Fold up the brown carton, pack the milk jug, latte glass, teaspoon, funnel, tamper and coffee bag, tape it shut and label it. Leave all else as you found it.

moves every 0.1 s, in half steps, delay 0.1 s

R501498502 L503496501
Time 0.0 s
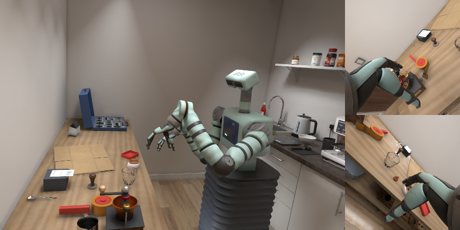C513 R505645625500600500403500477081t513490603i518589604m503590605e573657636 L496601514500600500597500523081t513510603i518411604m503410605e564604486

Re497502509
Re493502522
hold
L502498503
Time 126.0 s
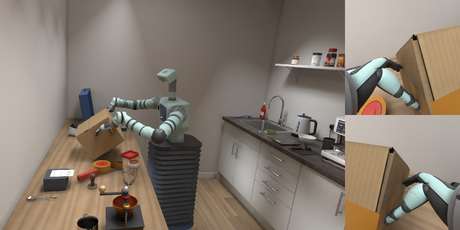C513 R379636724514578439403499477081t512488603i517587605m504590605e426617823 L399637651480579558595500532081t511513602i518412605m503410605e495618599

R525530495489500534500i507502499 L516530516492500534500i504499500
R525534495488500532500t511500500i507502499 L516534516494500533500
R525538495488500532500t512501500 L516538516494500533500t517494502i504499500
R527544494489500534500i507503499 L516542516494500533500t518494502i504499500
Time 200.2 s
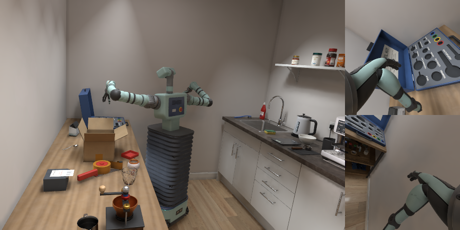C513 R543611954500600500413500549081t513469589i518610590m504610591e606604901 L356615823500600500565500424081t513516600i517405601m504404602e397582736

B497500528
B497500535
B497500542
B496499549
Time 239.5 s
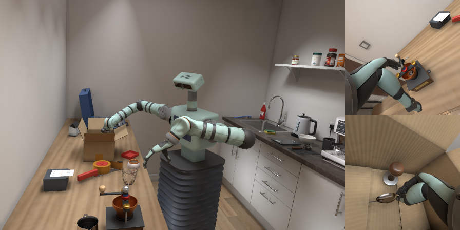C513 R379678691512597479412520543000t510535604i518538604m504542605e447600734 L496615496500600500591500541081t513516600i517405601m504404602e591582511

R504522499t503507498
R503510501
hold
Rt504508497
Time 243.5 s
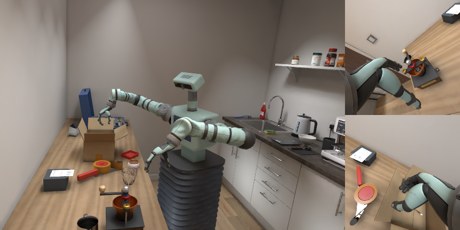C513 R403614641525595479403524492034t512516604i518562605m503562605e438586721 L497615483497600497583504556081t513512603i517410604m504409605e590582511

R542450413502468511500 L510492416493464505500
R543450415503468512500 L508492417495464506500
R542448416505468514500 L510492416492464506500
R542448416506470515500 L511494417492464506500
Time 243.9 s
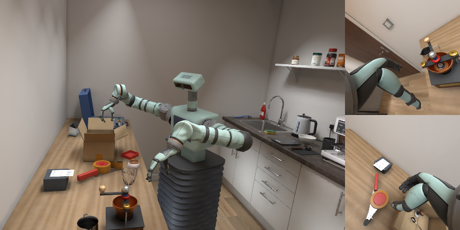C513 R412603621520597488406515469034t512516604i518562605m503562605e429585703 L499614464495600492564509576081t513512603i517410604m504409605e586585509

R542450416508470519500 L511492417492464506500
R542450416507470522500e484480402 L510492416492464506500
R541452418507472522500e490482405 L508492417492464506500
R538456425507474522500 L508494424493468505500
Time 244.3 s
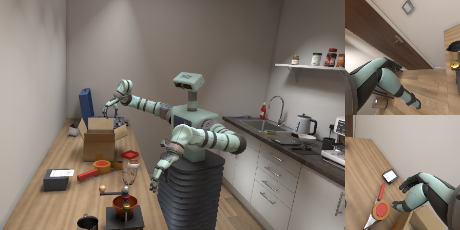C513 R421592602506600498414504449034t512516604i518562605m503562605e426579682 L502613444494599486541515590081t513512603i517410604m504409605e578588508

R524472457505484514500 L506496455494480502500
hold
hold
L500492507
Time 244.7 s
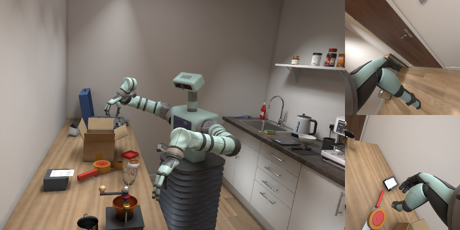C513 R424589596500600500418500443034t512516604i518562605m503562605e427576676 L502613438495598484532517593081t513512603i517410604m504409605e574589507

hold
hold
hold
R500498500 L500498500
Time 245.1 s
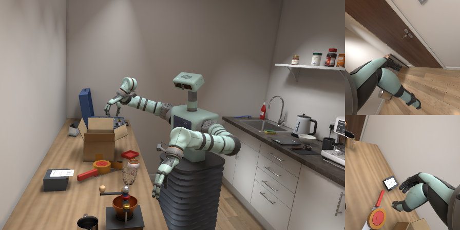C513 R424589596500600500418500443034t512516604i518562605m503562605e427577676 L502613438495598483532517593081t513512603i517410604m504409605e574589507

hold
hold
hold
L501496504 B499498498
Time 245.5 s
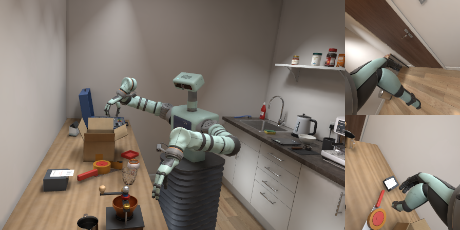C513 R424589596500600500418500443034t512516604i518562605m503562605e427577676 L502613438495598483532518593081t513512603i517410604m504409605e574589507

B497492493
B495483486
B492474479
B489466473
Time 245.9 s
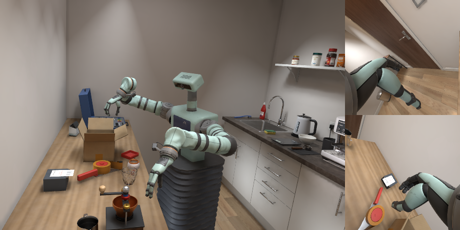C513 R420589607500600501415500447034t512516604i518562605m503562605e426577688 L492614446494599484536517592081t513512603i517410604m504409605e566589513

B486458467
B483452461
B481447456
B480443453
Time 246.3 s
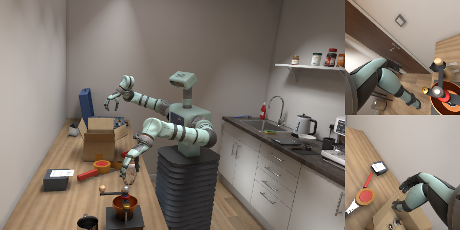C513 R412589639500600500410500456034t512516604i518562605m503562605e427577713 L468613472493598484545517587081t513512603i517410604m504409605e552589527

B479440451
B478437449
B478437448
B478438448
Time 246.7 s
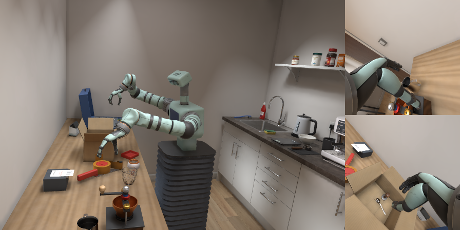C513 R407589695500600500404500472034t512516604i518562605m503562605e435577769 L432613520490598486560517578081t513512603i517410604m504409605e523589563

B478440450
L506496498501500502500 B479443453
B481447457
L503500498 B484453462
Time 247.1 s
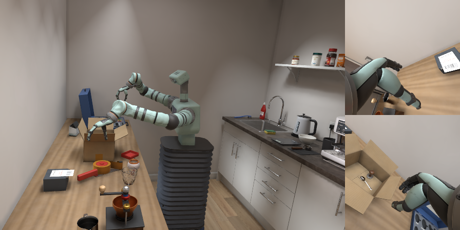C513 R411589742500600500401500486034t512516604i518562605m503562605e450577811 L410612565487598488571518569081t513512603i517410604m504409605e506589594

B487460467
B489467472
B491474479
B495483487
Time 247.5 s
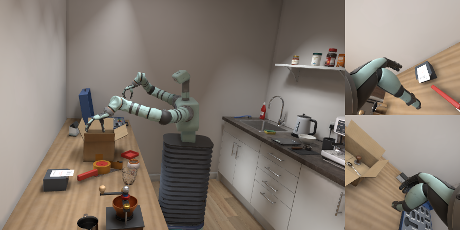C513 R416589769500600500400500495034t512516604i518562605m503562605e461577834 L400612593486598489576518562081t513512603i517410604m504409605e497589613

B498492494
B501496496
B506492492
B512485484
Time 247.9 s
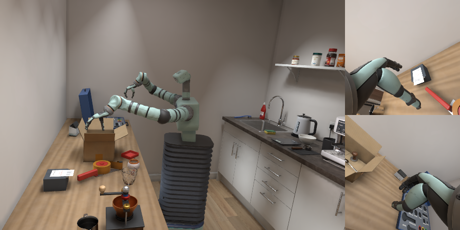C513 R417589773500600501400500497034t512516604i518562605m503562605e462577840 L396613598486598490578517560081t513512603i517410604m504409605e493589618

B518477477
B523469470
B527462464
B531457459
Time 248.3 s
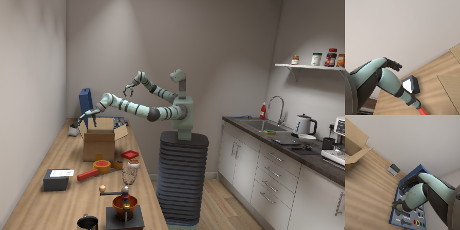C513 R409589799500600500400500507034t512516604i518562605m503562605e462577860 L373613627485598491583517553081t513512603i517410604m504409605e472589636

B534453455
L505496497 B536450451
B537447448
B538445447
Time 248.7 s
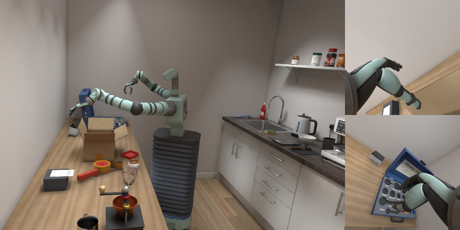C513 R404589835500600500402500519034t512516604i518562605m503562605e462577884 L346613668484598493589517542081t513512603i517410604m504409605e449589660

B538445447
B538446448
B536449451
B534452454
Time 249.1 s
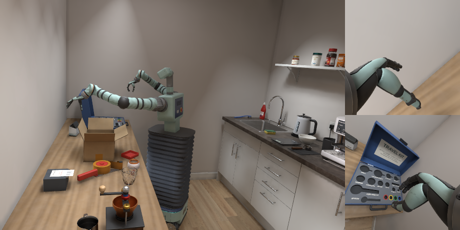C513 R404589887500600500407500537034t512516604i518562605m503562605e472577928 L317613733483598495595517525081t513512603i517410604m504409605e414589711

B531457458
B527463463
B523468469
B518475476
